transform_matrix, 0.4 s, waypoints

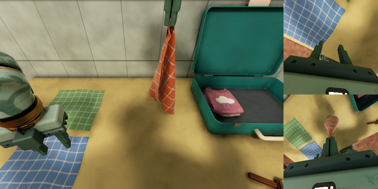R 522 -64 1200, 9 -1 -100, -34 -94 -2, 2. L 354 225 944, 0 0 -100, 33 -94 0, 46. Base. Head 0 42. Camera 201 0 1263, 74 0 -67, 0 -100 0
right matrix: 0.937 -0.340 0.086 0.522 -0.340 -0.940 -0.013 -0.064 0.085 -0.017 -0.996 1.200; gripper: 0.002
left matrix: 0.944 0.329 0.002 0.354 0.329 -0.944 -0.001 0.225 0.002 0.001 -1.000 0.944; gripper: 0.046
base: 0.000 0.000 0.000
head: 0.002 0.733

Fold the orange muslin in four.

right matrix: 0.936 -0.341 0.086 0.522 -0.341 -0.940 -0.013 -0.064 0.086 -0.017 -0.996 1.200
head: 0.002 0.734
